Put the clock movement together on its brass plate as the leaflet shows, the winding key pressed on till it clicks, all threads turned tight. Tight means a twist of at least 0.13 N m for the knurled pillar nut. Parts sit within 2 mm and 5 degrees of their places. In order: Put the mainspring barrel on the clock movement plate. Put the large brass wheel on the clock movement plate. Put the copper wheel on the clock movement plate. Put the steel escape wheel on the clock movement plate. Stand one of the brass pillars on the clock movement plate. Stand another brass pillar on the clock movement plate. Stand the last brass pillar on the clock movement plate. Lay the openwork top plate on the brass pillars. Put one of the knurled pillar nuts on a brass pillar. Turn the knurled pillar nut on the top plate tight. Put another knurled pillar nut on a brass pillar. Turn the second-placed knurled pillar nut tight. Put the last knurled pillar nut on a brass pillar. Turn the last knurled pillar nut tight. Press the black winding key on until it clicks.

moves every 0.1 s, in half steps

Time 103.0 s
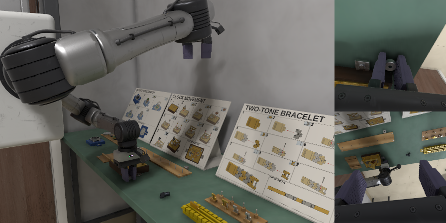C510 R527496505500600500554500416094e514473427 L462604487500600500416500446018e408551548

L501466502
L500460503500496500500
L498458504500486500500
L495460507500470500500
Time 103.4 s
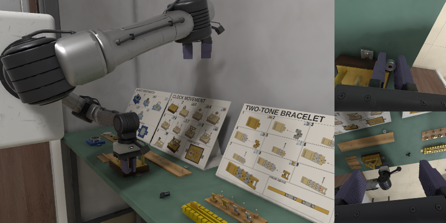C510 R527496505500600500554500416094e514473427 L462596488500600500418500442018e408548549

L492466512500444500500e488494508
L489470518498418501500e480500507
L489472520498402501500
L487470525500394500500
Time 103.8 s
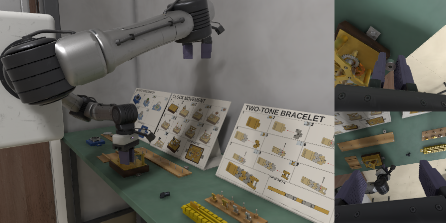C510 R527496505500600500554500416094e514473427 L460590490500600500452500412018e404549551

L486470523500390500500
L486470523501390502500
L487470525501390502500e481488511
L487474525500390500500e481480514
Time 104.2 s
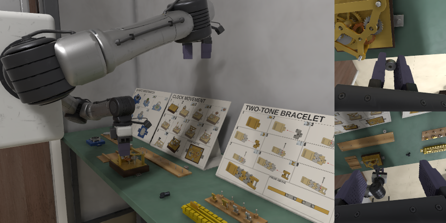C510 R527496504500600500554500416094e514473427 L457583496500600500539500408018e399550552

L487480525500390500500e479476518
L486490523500390500500e478486514
L487494525500390500500e471500507
L487498525500390500500e467514499
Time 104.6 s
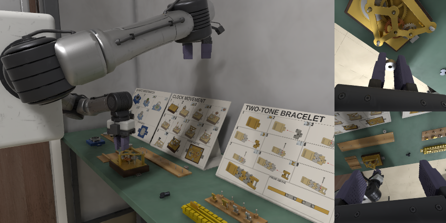C510 R527496505500600500554500416094e514473427 L454580501500600500594500465018e393547554

L486500523500392500500e468516496
L487502522500396500500e469514495
L490502519500410500500
L492506515500428500500
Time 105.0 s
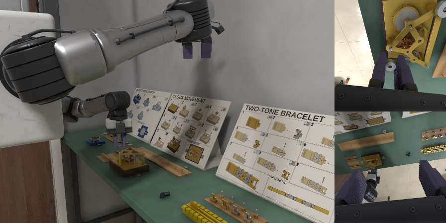C510 R527496505500600500554500416094e514472427 L452580506500600500592500538018e387550553

L495514510500456500500
L495522504500480500500
L498516501
hold
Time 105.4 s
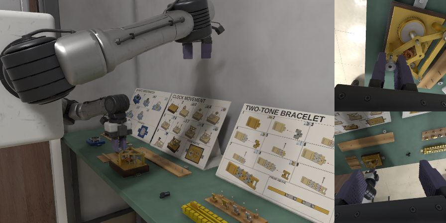C510 R527496505500600500554500416094e514473427 L451583507500600500582500557018e384552552

hold
L501504502
L501508502
L500510500
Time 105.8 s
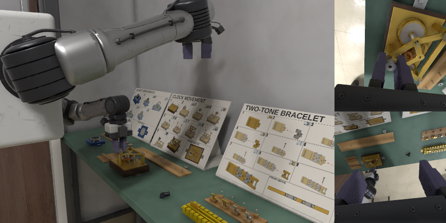C510 R527496505500600500554500416094e514473427 L451585508500600500582500557018e384552552

L500508500
hold
hold
hold
L500504500500548500500
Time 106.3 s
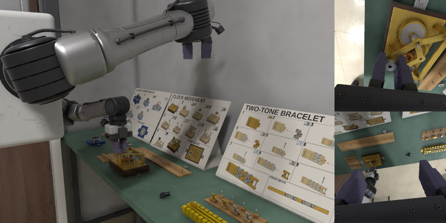C510 R527496505500600500554500416094e514473427 L451585508500600500582500557018e383553552

L502508499500598500500
L500506500500618500500
L500502500500618500500e509468519
L500502500500620500500
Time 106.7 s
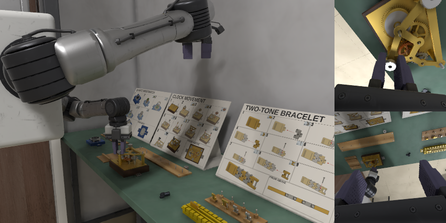C510 R527496505500600500554500416094e514473427 L451586508500600500598500482018e385547555

L500502500500620500500
L500502500500620500500
L500502500500620500500
L500502500500620500500e508472512
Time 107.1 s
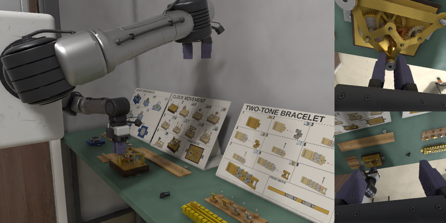C510 R527496505500600500554500416094e514473427 L451586508500600500548500413018e387542558

L500502500500620500500
L498502501500620500500
L498502501500620500500
L498502501500620500500
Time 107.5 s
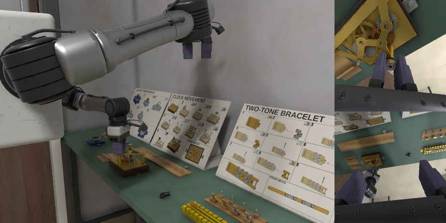C510 R527496504500600500554500416094e514473427 L451586507500600500463500407018e388537560

L498502501500620500500
L498502501500622500500e509474508
L498502501500622500500
L500502503500620500500
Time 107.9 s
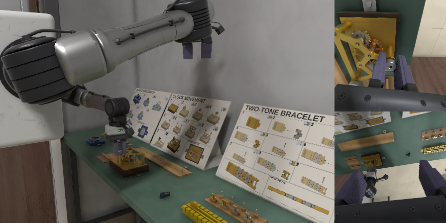C510 R527496505500600500554500416094e514473427 L451586507500600500404500471018e390532561

L500502503500620500500
L500502503500620500500
L500502503500620500500
L501502502500620500500e512476505
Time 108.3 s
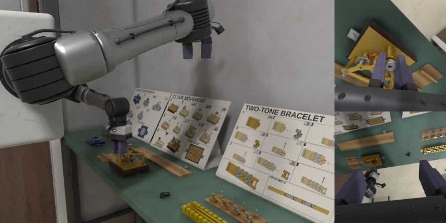C510 R527496504500600500554500416094e514473427 L451586507500600499417500555018e391528562

L501502502500620500500
L501502502500620500500
L501502502502620499510
L501502502500620500508
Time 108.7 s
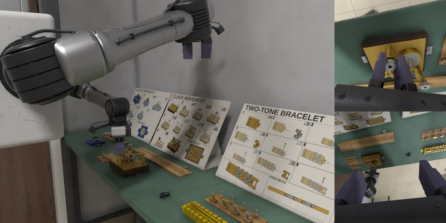C510 R527496505500600500554500416094e514473427 L451586507500600500490500599018e394523563

L503502500500612500500
L503502500500570500500
L500502500500528500500
hold
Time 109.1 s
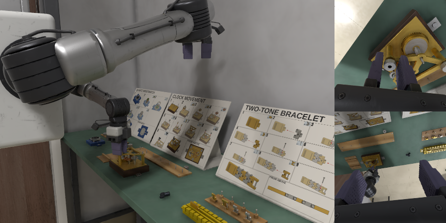C510 R527496505500600500554500416094e514473427 L451587508500600500542500591026e395521564

L500500500
hold
hold
L500500500500450500500e500500500
L500500500500402500500
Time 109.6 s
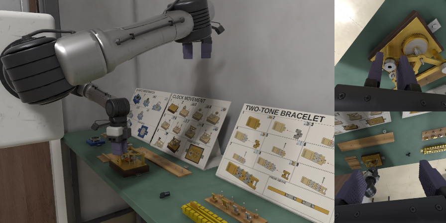C510 R527496505500600500554500416094e514473427 L451587508500600500530500595026e395521564

L500500500500384500500
L499500498500384500500
L500500500500384500500
L500500500500382500500
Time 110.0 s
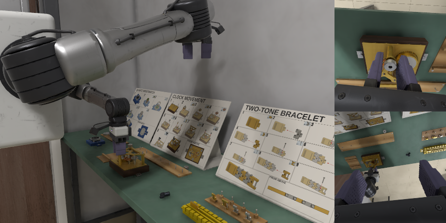C510 R527496504500600500554500416094e514473427 L451587507500600500448500585026e393525563

L500500500500382500500
L500500500500382500500
L500500500500384500500
L500500500501384502500e496516495
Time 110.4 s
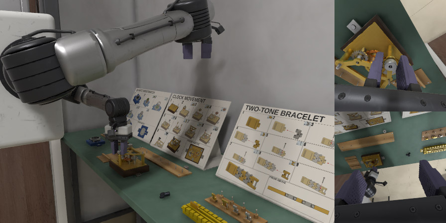C510 R527496505500600500554500416094e514473427 L451587508500600499401500515026e390530562

L500500500501384502500
L500500500500382500500
L500500500500382500500
L500500500500382500500
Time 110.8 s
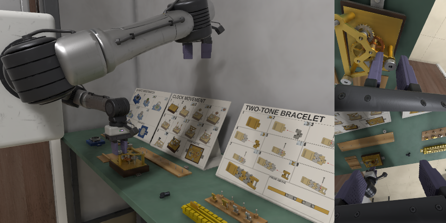C510 R527496505500600500554500416094e514473427 L451586508500600500424500435026e389534561

L500500500500384500500
L500500500500384500500e495516494
L500500500500384500500
L500498500500382500500
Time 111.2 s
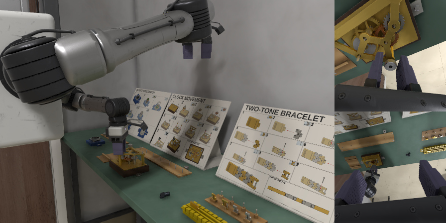C510 R527496505500600500554500416094e514473427 L451586508500600500500500400026e387538559

L500500500500382500500
L502500499500382500500
L500500500500384500500
L500500500500384500500e494520490
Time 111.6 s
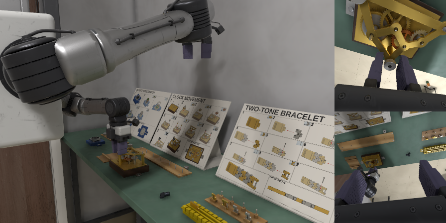C510 R527496505500600500554500416094e514473427 L451586508500600500576500435026e386544557

L500500500500382500500
L500500500500382500474
L500500500500384500500
L499500498500392500500
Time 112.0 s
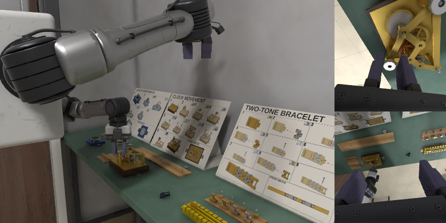C510 R527496505500600500554500416094e514473427 L451586508500600500599500516026e384550554

L500500500500430500500
hold
hold
hold
L500500500500500500500
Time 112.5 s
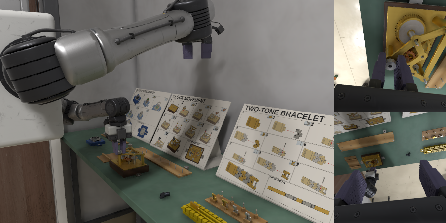C510 R527496505500600500554500416094e514473427 L451586508500600500589500545018e383552552

hold
hold
L500500500500550500500e506482510
L500500500500600500500
L500500500500620500500
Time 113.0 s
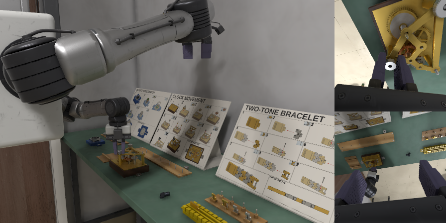C510 R527496505500600500554500416094e514473427 L451586508500600500600500500018e384549554

L500500500500620500500
L500500500500622500500
L500500500500622500500e510468515
L500500500500622500500
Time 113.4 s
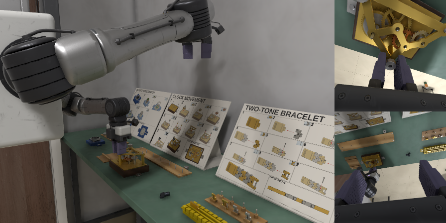C510 R527496505500600500554500416094e514473427 L451586508500600500571500430018e386543557

L500500500500622500500
L500500500500622500500
L500500500500622500500
L500500500500622500500
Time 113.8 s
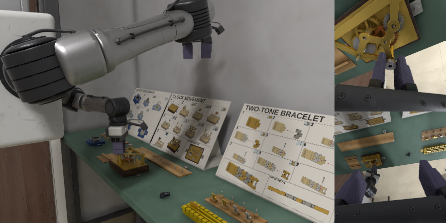C510 R527496505500600500554500416094e514473427 L451586507500600500478500402018e388538559

L500500500500620500500e509472511
L500500500500620500500
L500500500500622500500
L500500500500622500500
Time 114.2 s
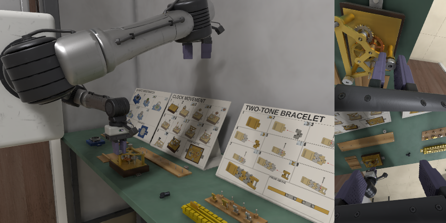C510 R527496505500600500554500416094e514473427 L451586507500600500410500456018e390533561

L500500500500622500500
L501500502500622500500
L501500502500622500500
L501500502500622500500
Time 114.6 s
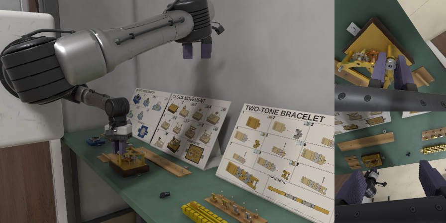C510 R526496504500600500554500416094e514473427 L451586507500600500410500543018e391529562

L501500502500622500500e512474505
L501500502500622500500
L501500502500622500500
L501500502500622500500
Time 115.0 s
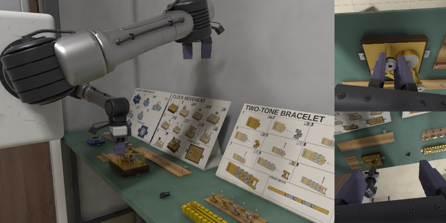C510 R527496504500600500554500416094e514473427 L451586507500600500477500597018e393524563

L501500502500620500510
L501500502500620500508
L501500502500614500500
L501500502500574500500e510480502
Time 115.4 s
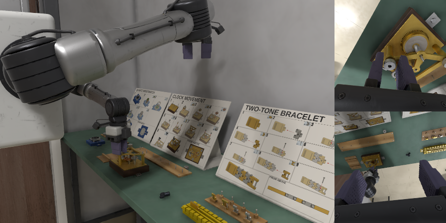C510 R527496505500600500554500416094e514473427 L451586508500600500556500583028e395520564

hold
L500500497500504500500
hold
hold
